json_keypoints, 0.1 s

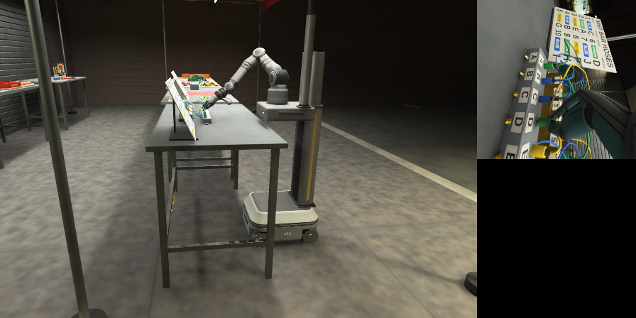R 522 -97 887, 54 -31 -78, 66 74 16, 0, tips 9 34 103, 13 50 106, 5 37 56. Base. Camera 621 1943 1203, -15 -94 -31, -99 15 2
{"arm": {"points": [457.1, -59.8, 980.7, 514.9, -104.5, 885.0, 528.1, -89.8, 888.2], "thumb": [8.8, 33.6, 103.2], "index": [13.0, 49.5, 106.0], "middle": [5.3, 36.7, 56.0]}, "base": [0.0, 0.0, 0.000]}

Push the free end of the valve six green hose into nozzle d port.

{"arm": {"points": [457.0, -62.6, 968.7, 513.7, -107.2, 872.3, 526.9, -92.4, 875.4], "thumb": [13.0, 38.2, 102.5], "index": [14.7, 40.5, 102.7], "middle": [5.3, 36.8, 57.1]}}
